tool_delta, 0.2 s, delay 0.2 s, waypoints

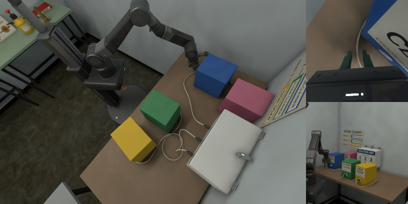R 180 917 668, 27 96 4, 15 0 -99, 29. Base. Camera 946, -15 90 41, 99 17 0

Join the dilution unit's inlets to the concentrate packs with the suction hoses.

R497500512500500500500 B500500500
